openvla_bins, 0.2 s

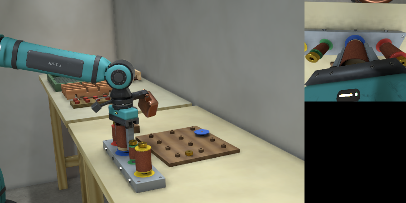R -86 135 1400, 5 97 24, -55 -17 82, 53. Camera 517, -5 -97 -24

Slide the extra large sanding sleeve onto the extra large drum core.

128 128 128 128 128 128 155
